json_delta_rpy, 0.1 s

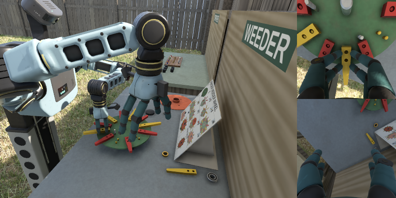R 524 -358 359, 0 0 -100, 64 77 0, 112, tips 19 -66 131, 19 66 131, -19 66 131, -19 -66 131. L 290 -51 85, 0 0 -100, 35 -94 0, 17, tips 19 16 131, 19 -17 131, -19 -17 130, -19 15 131. Base. Camera 547 -733 619, -5 89 -46, 100 7 3

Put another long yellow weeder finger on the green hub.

{"left": {"position": {"x": 0.2, "y": 0.1, "z": -1.3}, "grip": 0.02}}
